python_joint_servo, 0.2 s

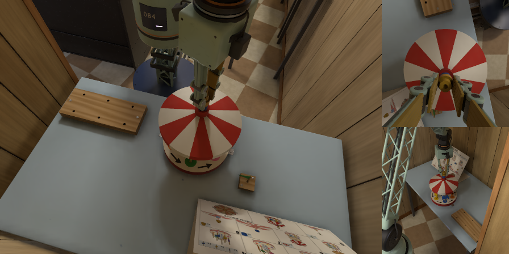R joints -28 32 109 0 39 -39, 655 338 288, 0 0 -100, -92 38 0, 30. Torso joints 150. Camera 994 367 733, -48 -8 -88, -25 97 5
arm.servo_j([-0.496, 0.557, 1.910, 0.003, 0.676, -0.685])
arm.gripper.move(0.030)
torso.move(0.150)

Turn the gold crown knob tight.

arm.servo_j([-0.495, 0.555, 1.910, 0.003, 0.677, -0.345])
arm.gripper.move(0.022)
